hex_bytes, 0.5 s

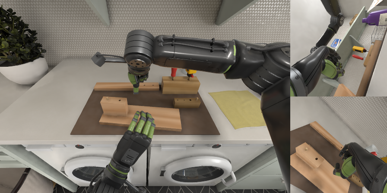R -39 295 384, 0 100 2, -12 -2 99, 14, tips 17 27 106, 17 67 108, 7 44 74, -10 41 65, -21 39 60. L -5 336 253, 14 4 99, -60 80 5, 38, tips 15 -20 124, 21 -73 125, 4 -73 125, -12 -74 122, -28 -76 109. Base. Head 0 41. Camera 438, 0 66 75, 100 0 0

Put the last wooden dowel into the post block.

25381484F8317FC6DDDFD8008137FE8008008008008008008017FE8158008008008077F97FD8008008009BC800800800800800800800800800800800800800800800800800800800800
